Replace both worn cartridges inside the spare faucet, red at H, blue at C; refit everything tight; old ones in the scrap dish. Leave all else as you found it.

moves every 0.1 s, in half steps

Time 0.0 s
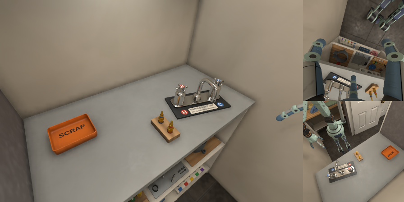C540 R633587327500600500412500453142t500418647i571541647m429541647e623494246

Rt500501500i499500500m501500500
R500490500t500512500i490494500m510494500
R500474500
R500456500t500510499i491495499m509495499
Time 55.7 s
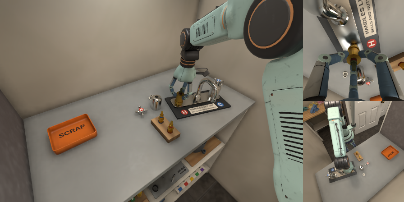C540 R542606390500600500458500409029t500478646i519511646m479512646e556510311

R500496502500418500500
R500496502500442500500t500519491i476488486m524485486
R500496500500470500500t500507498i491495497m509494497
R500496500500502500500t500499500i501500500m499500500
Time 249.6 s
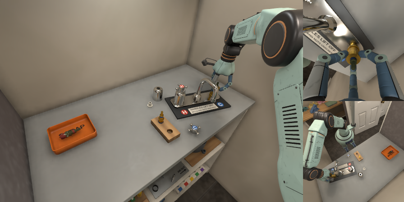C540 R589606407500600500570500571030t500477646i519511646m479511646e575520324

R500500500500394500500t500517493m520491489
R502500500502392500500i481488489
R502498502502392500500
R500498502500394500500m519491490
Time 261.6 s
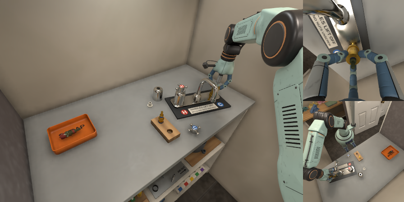C540 R589605407499600500538500593030t500476646i519511646m479511646e575520324

R502494500500392500500
R502494500500392500500
R502494500502392500500
R502494500502392500500
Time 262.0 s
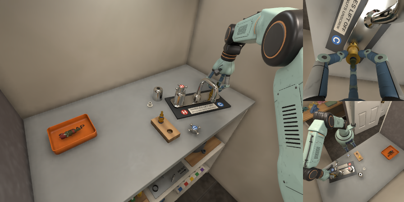C540 R589605407499600500458500591030t500476646i520510646m479511646e575520324

R502492502500394498500
R502492502500394498500
R502492502502392500500
R502492502502392500500
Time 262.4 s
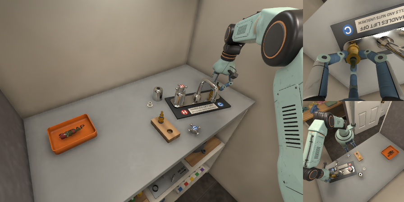C540 R589605407500600499406500533030t500477646i520510646m480512646e575520324

R502492502502394500500i479491489m519489490
R502492502500392500500
R500492502500392500500
R500494502502392500500
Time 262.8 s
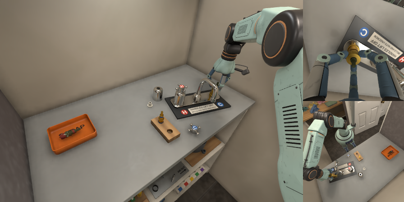C540 R590604407500600499411500455030t500477646i520511646m480512646e575520324

R500498502502396500500
R500500502500414500500
R500500502500440500500
R500500502500468500500
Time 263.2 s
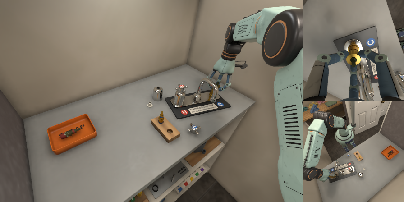C540 R590604407500600500455500411030t500477645i520511646m480512646e575520324

hold
hold
R498482500
R498464500
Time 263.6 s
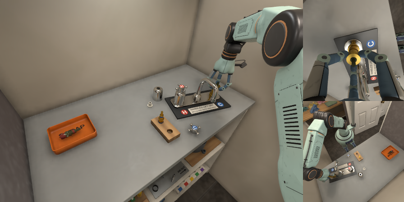C540 R590603407500600499459500409030t500477646i520511646m480512646e575520324

R500452500
R500448500500500500500
R498444500
R493442496
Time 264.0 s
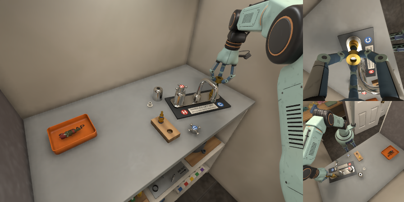C540 R589591407500600500459500409030t500477646i519511646m479512646e575517322

R476436489
R453432482
R428448472
R411468467
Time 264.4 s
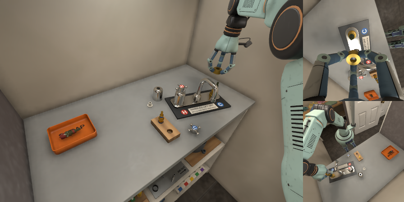C540 R580578403500600500459500409030t500477646i519511646m479512646e571512317

R403486465
R401498465
R402508463
R402514463
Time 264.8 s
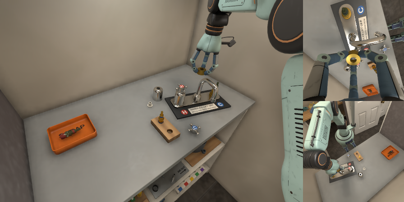C540 R558577396501600500459500409030t500477646i519511646m479512646e562507309

R401520465
R403526465
R405530465i479491489m520487489
R407532466
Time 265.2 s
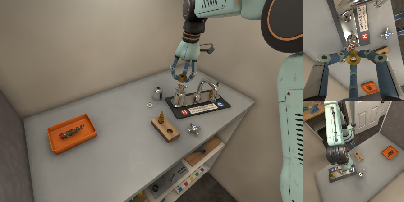C540 R537583388501600500459500409030t500477646i519511646m479512646e556505304

R407536466
R407540466
R411544467
R414548470
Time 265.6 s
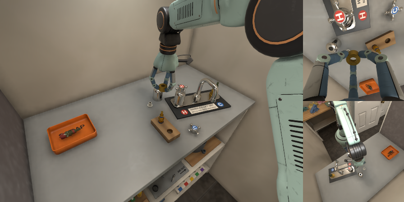C540 R517591380501600500459500409030t500477646i519512646m478512646e549506303

R414556470
R418562470i480490490m521489489
R430570473
R443574480
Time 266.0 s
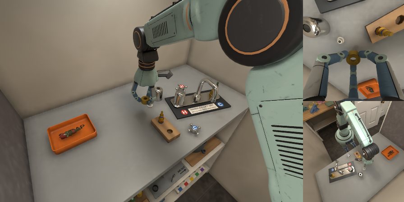C540 R500605374501600500459500409030t500477646i519512646m479512646e541510304

R466572489
R487560495
R498540500
R500522500
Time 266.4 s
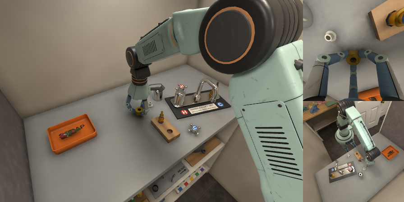C540 R495618372500600500459500409030t500477646i519512646m479512646e537515308

R500508500
Rt500511496i485492493m516491492
Rt500504499i495497498m506497498
Rt500499500i501501500m499500500
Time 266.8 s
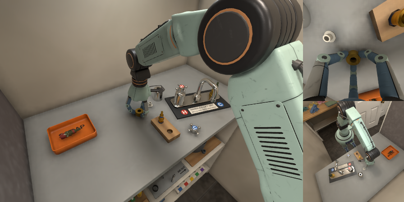C540 R495619372500600500459500409031t500477646i519511646m478512646e537515308

Rt500497500i502502500m497501500
Rt500496500i503502500m497502500
hold
Ri503502500m498501500
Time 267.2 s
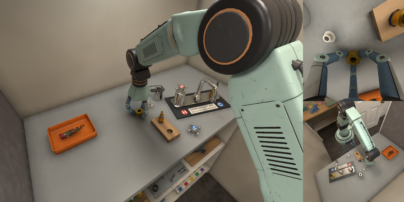C540 R495619372500600500459500409038t500473646i522513646m475514647e537515308

R500496500t500499500i503501500m499501500
R500478500t500498500
R504458501t500504500i497497500m505498500
R517440506500502500500t500504500i496498500
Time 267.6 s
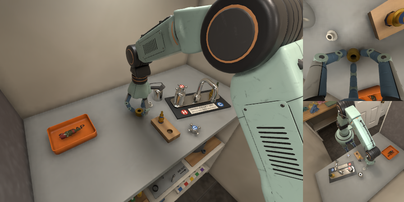C540 R495614372500600500459500409041t500472646i524514646m475514647e538513307

R532432511500504500500i496498500m504497500
R555430520500504500500i497499499m503498499
R574432526500504500500t500507498i491495496m509494496
R586440530498506500500t500502499i496498498m505497498
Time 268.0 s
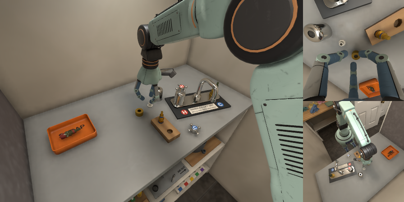C540 R506599376500600500457500410028t500477646i519511645m481511646e545508303

R589444533498506498500t500507497i491494496m510494495
R591450534500504498500t500497502i504502503m495503503
R591454534500504500500i505503503m494504503
R593458534500506500500
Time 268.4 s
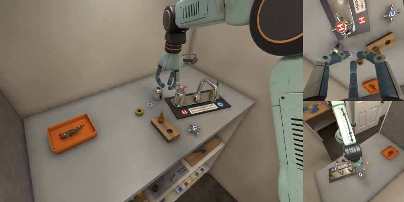C540 R526588384500600500453500412025t500478646i517510646m483510646e552505303

R594460536500506498500m497502501
R597464535500504498500
R597466535500504498500
R596470537500506498500
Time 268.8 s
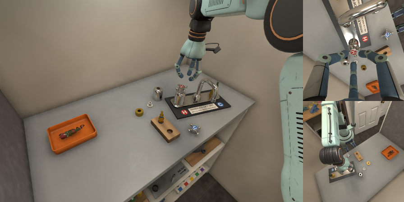C540 R547580391500600500450500413030t500477647i520512646m480512647e559505306

R600474538500506500500
R600480538500504500500
R602486538500504498500
R602494538500506498500
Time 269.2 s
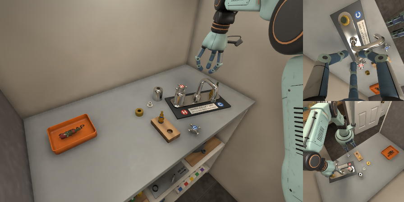C540 R569575400500600500447500415030t500477647i520512646m480512647e567509313

R596508537500506500500
R585528532500506500500
R566546524500504498500
R538546514500504498500
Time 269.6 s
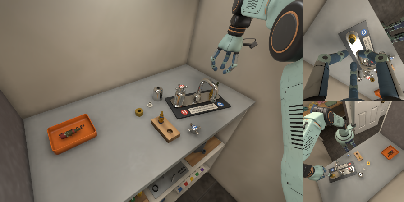C540 R588580407500600499443499418030t500477647i520512646m480512647e575516321

R513538505
R502524500
R500510500
R500504500
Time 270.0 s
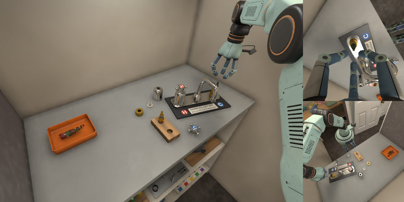C540 R590586407500600500442500418030t500477647i520512646m480512647e575517322

hold
hold
hold
R500516500
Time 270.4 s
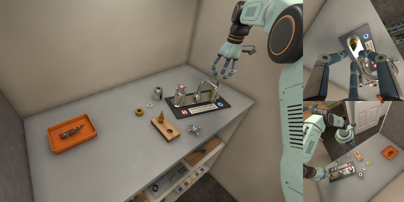C540 R590587407500600500442500418030t500477647i520512646m480512647e575517322

R500534498502500500500
R500546500
R500550500
R500548500
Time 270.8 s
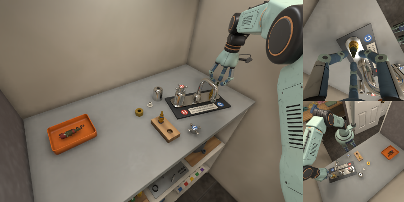C540 R590597407500600500442500418030t500477647i520512646m480512647e575518322

R500542500t500506500i496498500m504497500
R500532500
R500522500t500506500i496497500m504497500
Rt500506500i496497500m505498500
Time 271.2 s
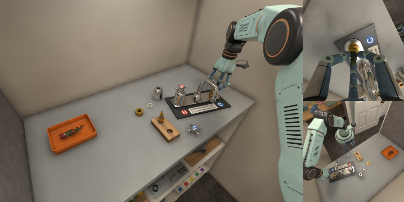C540 R590603407500600500442500418020t500483647i516509647m484509647e575519323

R500502500t500506500i496497500m505498500
Rt500506500i496498500m505498500
Rt500501500i496498500m505497500
Rt500500499i498499500m500500499
Rt500510495i489494494m512493493
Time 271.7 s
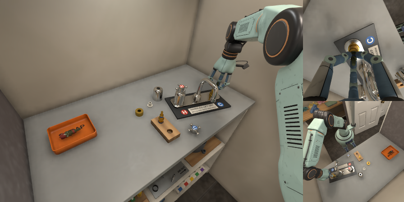C540 R590603407500600501442500418013t500486647i513507647m487508647e575519323

Rt500520490i479488486m522487485
Rt500525485i473484478m529483478
Rt500518490i479488486m522487485
Rt500517491i481489487m520488486
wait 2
R498484500
R498468500
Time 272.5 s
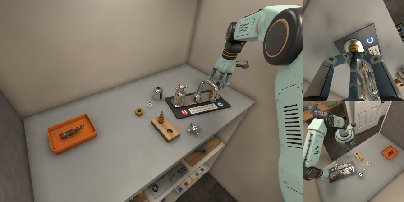C540 R590602407500600500442500418010t500488647i511506646m488507646e575519323

R500456500t500519489i478487485m523487484
R500452498t500521487i476486482m526485481
R500442498500502500500t500523485i473484479m528484478
R498438498m528484479
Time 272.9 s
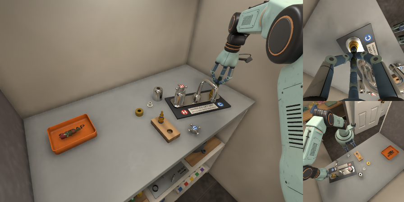C540 R590593407500600501442501419009t500489646i512506646m488507646e575517322

R489432494500502500500t500522486
R476432489498504500500
R456428478498504500500
R437430470500504500500
